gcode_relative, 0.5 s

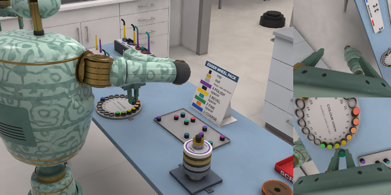R 399 -191 86, 0 0 -100, 82 -57 0, 19. L 394 483 337, 0 0 -100, 23 -97 0, 110. Base. Camera -941 -879 911, 80 37 -47, 42 -91 0

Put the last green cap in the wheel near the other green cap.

T1 G91 G1 X-38.7 Y61.0 Z-15.7 A0.1 B0.0 C20.3 S0.4
